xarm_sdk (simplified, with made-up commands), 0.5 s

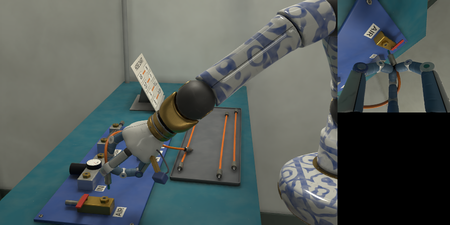R 628 293 108, 74 -5 -67, 65 30 70, 4, tips 0 -11 131, 12 6 133, -6 1 134. Base. Camera 385 995 497, 15 -93 -34, -99 -15 0
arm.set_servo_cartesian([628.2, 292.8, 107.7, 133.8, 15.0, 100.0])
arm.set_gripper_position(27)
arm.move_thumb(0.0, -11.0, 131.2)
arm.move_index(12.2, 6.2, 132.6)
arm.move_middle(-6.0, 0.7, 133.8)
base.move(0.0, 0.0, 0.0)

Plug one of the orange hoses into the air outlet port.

arm.set_servo_cartesian([633.7, 293.3, 99.4, 133.5, 15.0, 100.2])
arm.set_gripper_position(0)
arm.move_thumb(0.0, -9.4, 130.0)
arm.move_index(6.6, 4.1, 129.4)
arm.move_middle(1.1, -0.3, 129.3)
base.move(-0.1, 0.0, 0.0)
